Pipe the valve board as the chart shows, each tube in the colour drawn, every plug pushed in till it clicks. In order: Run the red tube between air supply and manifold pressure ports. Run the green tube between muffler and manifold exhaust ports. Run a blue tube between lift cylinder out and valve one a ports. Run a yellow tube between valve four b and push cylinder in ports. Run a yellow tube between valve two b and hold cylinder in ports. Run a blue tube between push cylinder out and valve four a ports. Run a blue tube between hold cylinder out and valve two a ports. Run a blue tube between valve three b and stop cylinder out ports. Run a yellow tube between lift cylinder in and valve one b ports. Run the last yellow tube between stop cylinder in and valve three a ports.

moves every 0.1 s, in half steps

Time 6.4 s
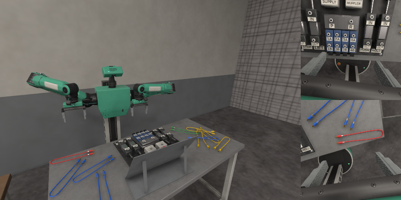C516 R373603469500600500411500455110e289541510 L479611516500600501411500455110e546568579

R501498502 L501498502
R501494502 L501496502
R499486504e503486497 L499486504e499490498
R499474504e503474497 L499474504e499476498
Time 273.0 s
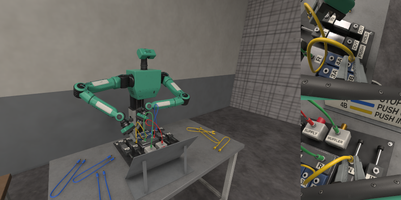C516 R474650481556578472455500411012e365561516 L471648521455578456429500571013e582595578

L501522502
L501506502
hold
L501498504
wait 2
R503498503
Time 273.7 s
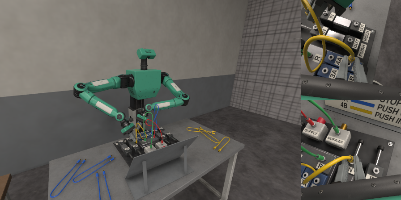C516 R474650481556578472455500411012e365561516 L472650521456578456429500571013e582596579

R505498503
hold
hold
hold
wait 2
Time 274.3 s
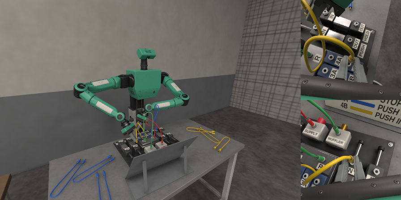C516 R474650480556578472455500411012e366561516 L472650521456578456429500571013e582596579

R499510504 L503512503
R500520506 L504528505
R502522506 L504528505
R501516504 L501520504
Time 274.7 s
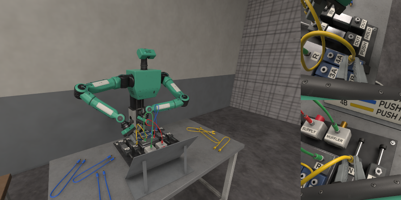C516 R475654481556578472455500411012e367563515 L472655521456578456429500571013e582598580

R499514503 L501516504
R499510503 L501516504e496516508
R501508504 L501512504
hold
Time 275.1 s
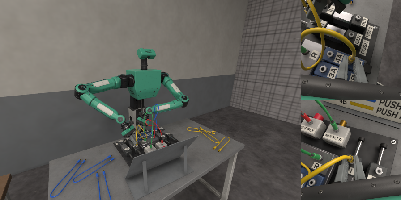C516 R474656481556578471454500411012e367563515 L472657521455577455429500571013e581601581

hold
hold
hold
R501506504 L501504502
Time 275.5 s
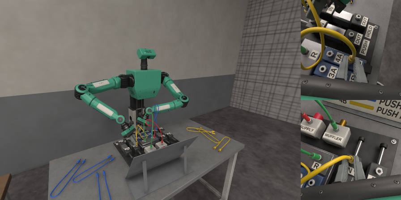C516 R474656481556578472454500411012e367563514 L472658521456578456429500571013e581601581

R501510504 L501510502
R501512504 L501514502
R501516504 L501516502
R501520504 L501520502
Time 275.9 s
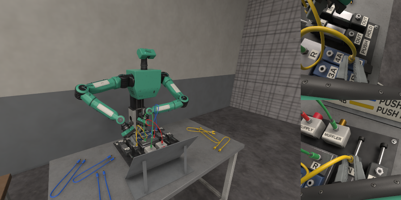C516 R474657481556577471454500411012e368564514 L472659521455577455429500571013e581602582

R501520504 L500520500
L500516500
R499512504 L500512500501500497500
hold
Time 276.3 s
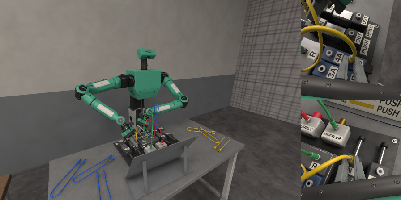C516 R474658481556577471455500411012e368565514 L472660521455577455429500571013e581602582

hold
hold
R499508504 L500508500
R499502504 L500502500
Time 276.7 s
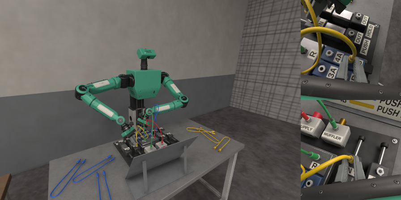C516 R474658481556577471455500411012e368565514 L472659521455577455429500571013e581602582

R499498504 L501500502
R499496504 L501496502
R499494504
L501494502
hold
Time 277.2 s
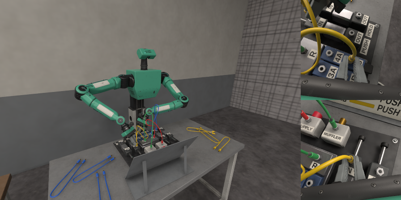C516 R475658481556578472455500411012e368564514 L472659521456578456429500571013e581602582

hold
R499494504500500500516 L501494502498500501515
hold
hold
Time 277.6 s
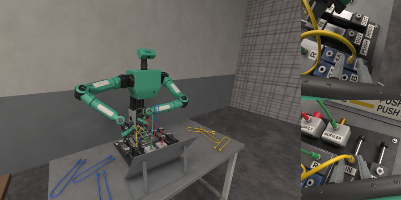C516 R474657481556578472455500411028e368564514 L472659521456578455429500571028e581601581

hold
R501498502 L506492506
R499496504 L516476516
R497492505 L522450524
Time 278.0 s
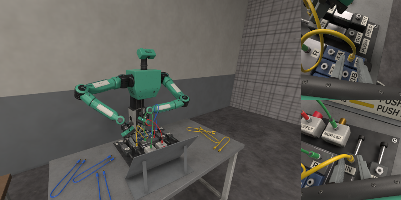C516 R474657481556578472455501411028e368564514 L474655523456578455429500571028e583600582

R497490505 L524426528
R496490508 L518408524
R494490506 L512398517502504499500
R494490506 L507392515502508499500e517432482
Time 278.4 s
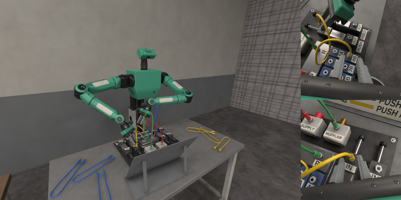C516 R473655482556578472455500411028e366563516 L478635527455578456430500572028e590589581

R494490506 L505390515501510497500e518430484
R492488507 L509392516501510502500
R492486507 L517392516499508509500
R492484509 L528404514495504518500
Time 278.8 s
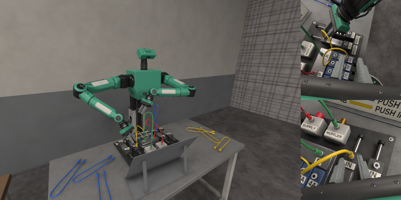C516 R471653482556578472455501411028e364562518 L480612530449576459435498576028e595575579

R494484508 L538428509494498529500
R494482506 L544452505492494536500
R494482506 L543468503491490538500
R492480507 L542474501492490536500
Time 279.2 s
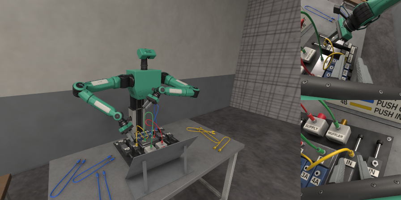C516 R469650483556578472455500411028e361560520 L489602530434558452433485573028e608580592

R492478507 L542476501492490536500
R494476506 L543476503492488536500
R497476505 L543476503491488538500
R499476504 L545476503491490538500
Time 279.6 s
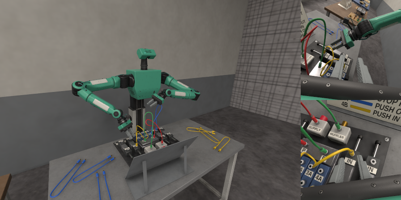C516 R468645484556578472455500411028e359559523 L499597530426536443433471569028e616592608

R501476502 L545476503492490536500
R501476502 L545476503492490536500
R501476502 L545476503492490536500
R499474504 L547480504492490536500
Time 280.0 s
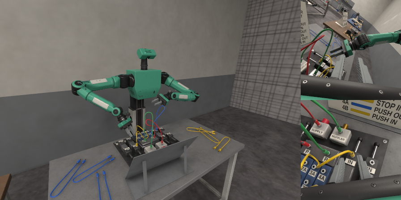C516 R468640484556578472455500411028e357558525 L508592530424513436438457566028e619600623

R501474504 L547488504493490538500
R501476504 L547498504495490537500
R501476502 L549506503497490539500
R501474502501502502500 L549514503499492538500
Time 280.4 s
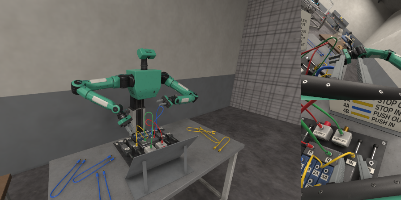C516 R468635484556578472454500411028e356557526 L519592530428490431447443563028e621605635

R501476504 L547522504499492538500
R501476504 L547526504499494538500
R501474502501500502500 L547530504501494537500
R501474502 L549530503501494537500
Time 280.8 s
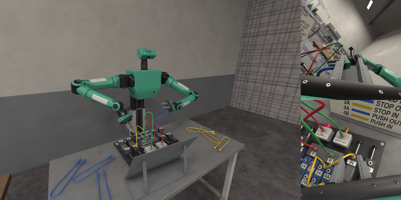C516 R468630484554579472454500411028e355557527 L529598531438472427462430560028e623603640

R499476504501502502500 L550532505501494537500
R499476504 L550530505499494538500
R501476504 L550530505499492538500
R501476504501500502500 L549532503501492537500
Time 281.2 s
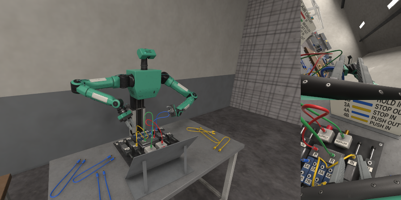C516 R468625485554580472453500412028e354556529 L540605531452456424480421558028e621607645

R501474504 L551532503501494537500
R501474502501502502500 L552530505501494537500
R499476504 L552530507501492537500
R499476504 L554528506502492539500
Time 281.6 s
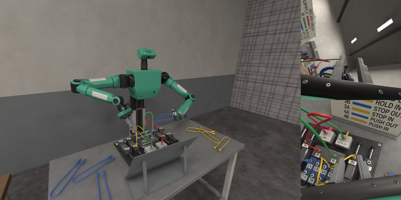C516 R468620485552580472452500412028e353556529 L552612532469446422500418557028e618613648

R501474504 L557524507504492539500
R501476504501502502500 L557522509505490536500e488514516
R501476504 L558520511505490536500
R501476504 L560518513505490536500
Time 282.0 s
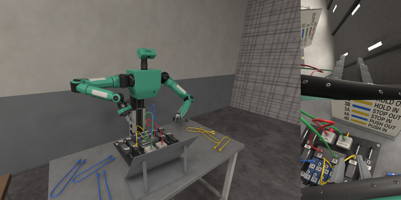C516 R468615485551581472451500413028e353555530 L564617533490443418519418554028e615617652

R503474503501500502500 L561516514507490536500
R503474503 L561514514507490536500
R505476503501502502500 L561514514508488537500
R504476501 L559516515508488537500
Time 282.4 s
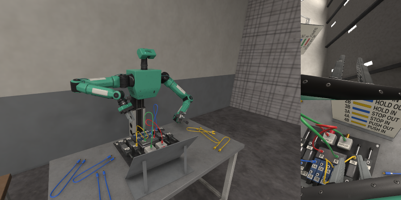C516 R469610485550582472451500413028e353555529 L577621536512448415537423552028e614619658

R507476502 L559518515507490536500e500500519
R509476501 L561518514507490536500
R511478501498502501500 L561518514507490536500
R510480499 L559518515507490536500
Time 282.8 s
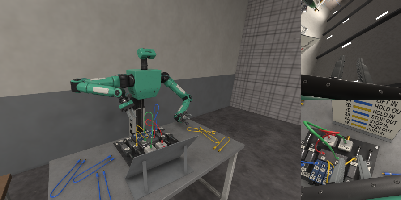C516 R471606485550582471450500413028e354554528 L590625539531459414552432551028e614619663

R513480500 L559518515507490536500
R515480500501502502500 L557520516508490537500
R515480500 L557520516508488537500
R516482497 L557520516507486536500e506492513
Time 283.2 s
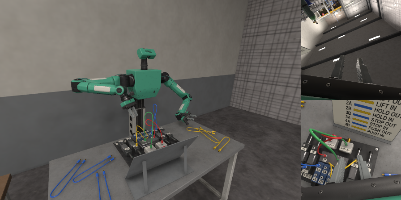C516 R474602484549582471449499414028e357554525 L603630541547474416565445553028e614618668

R516484497 L557520516506486534500
R518484497499502498500 L557518516508484533500
R518484497e517490482 L555520516508484533500e500498506
R518486498 L553520517508482533500e504492507
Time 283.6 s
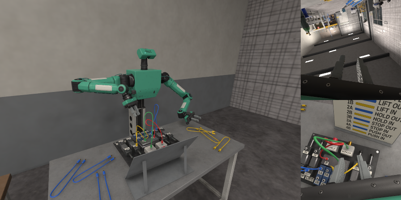C516 R478599483549582470448500414028e360553521 L615634544561492421570459558028e615616671

R518486498498502501500 L554520519508482533500e508490504
R516490499 L554520519508482533500
R516488497 L552520517508482533500
R514488498 L552520517508482533500
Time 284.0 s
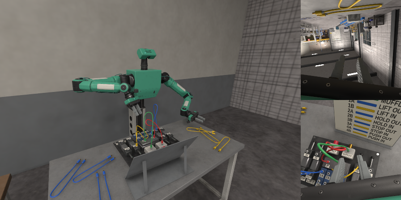C516 R481597482548582469448499415028e363552518 L627639548570514430570473566028e617614672

R515490500 L552520517508482533500
R513492500 L552520517508482531500
R512492498497502499500 L550520518508482531500
R510492499 L550522518508482533500
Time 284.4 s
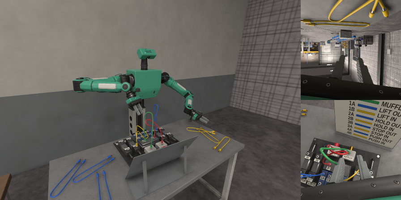C516 R484595481549581468447499415028e366551516 L638644551573535441566486574028e619611673

R508492500 L550520518508482533500
R508492500 L548520519508482533500
R508492500 L546520519508482533500
R506494500 L545528515507484529500
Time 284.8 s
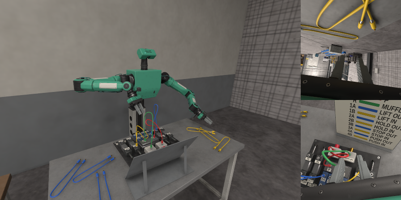C516 R486594480549581468447498415028e368551514 L649649555569555454557497582028e621608672

R506494500 L539546511505486524500
R507494502 L529552506503492516500
R504494501 L515548502502496508500
L506534500
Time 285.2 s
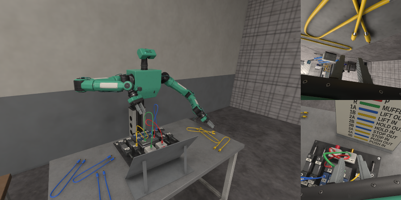C516 R487593480549581468447499415028e369550513 L654660555566563459553500585028e621609670

hold
R499498503
hold
hold
L501520497501500502500
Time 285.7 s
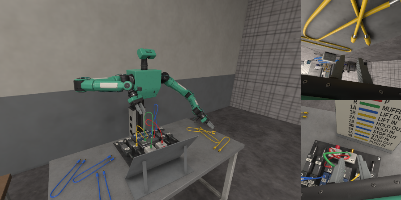C516 R487593480549581468447499415028e369550513 L654660555566563459553500585028e620610669

L505540494504500505500
L505548494504500505500
L505544496502500506500
L499542498
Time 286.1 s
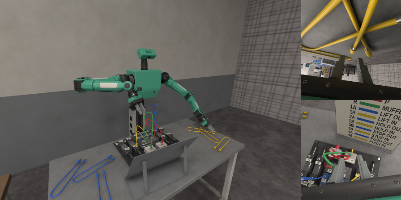C516 R487593480549581468447499415028e369550513 L655670554564566460553500585028e619613666

L498532501
L499518503
hold
hold
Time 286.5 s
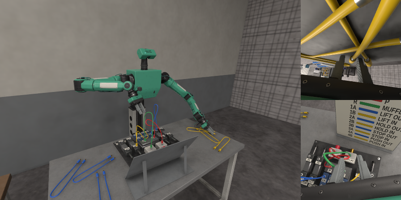C516 R487593480549581468447499415028e369550513 L655675554563567460553500585028e618614665

hold
hold
L501498502500500500472
hold
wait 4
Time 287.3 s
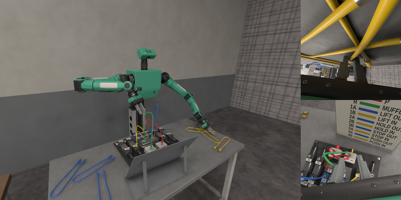C516 R487593480549581468447499415028e369550513 L655675554563567460553500585013e618614665

L496488501
L494474502
L492462502
L493454504
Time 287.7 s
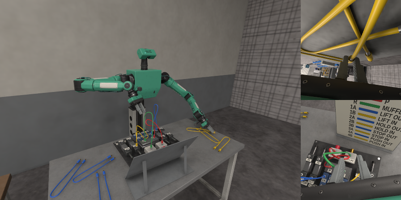C516 R487593480549581468447499415028e369550513 L654670554563567460553500585013e619613666

L491448505
L489444504
L482434503
L478424505
